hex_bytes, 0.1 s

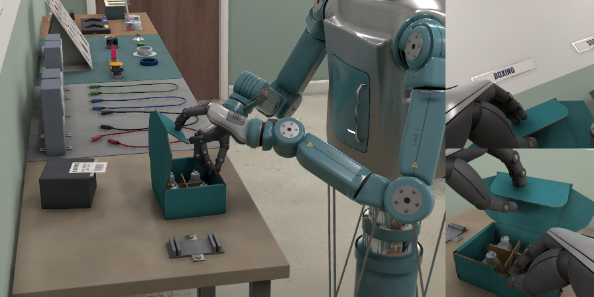R -19 657 1565, 5 83 -55, -98 -7 -21, 0, tips 16 41 125, 21 53 125, 5 53 125. L -74 551 1510, -81 50 30, 56 82 15, 30, tips 15 -25 124, 21 -69 125, 4 -72 126. Base. Camera 724, 0 36 93, 100 0 0

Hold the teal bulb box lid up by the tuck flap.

800800800800800800FFF7FF7E38017FF81C80180081B8018147C27D98008008009BD80080080080080080080D7FB802800800800
